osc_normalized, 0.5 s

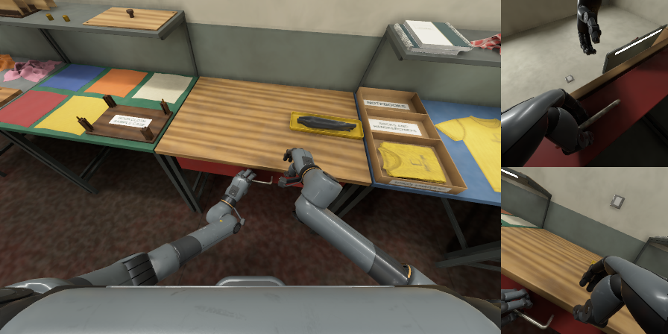R 509 -131 861, 35 22 -91, 94 -16 32, 34, tips 16 21 123, 26 72 124, 6 72 124, -13 40 66. L 561 -5 694, 74 -46 -49, -41 26 -87, 11, tips 17 -32 123, 25 -62 125, 6 -58 122, -13 -40 70. Base. Head 0 55. Camera 120 1 1407, 58 0 -82, 0 -100 0

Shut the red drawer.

[0.000, 0.000, 0.000, 0.000, 0.000, 0.000, 0.28, 0.000, 0.000, 0.000, 0.000, 0.000, 0.000, 0.000, 0.000, 0.000, 0.000, 0.000, 0.000, -0.055, 0.029, 0.022, 0.000, 0.000, 0.000, 0.38, 0.000, 0.022, 0.002, -0.001, -0.024, -0.002, 0.000, -0.049, 0.000, 0.001, 0.000, -0.019, 0.000, 0.000, 0.000, 0.000, 0.000]
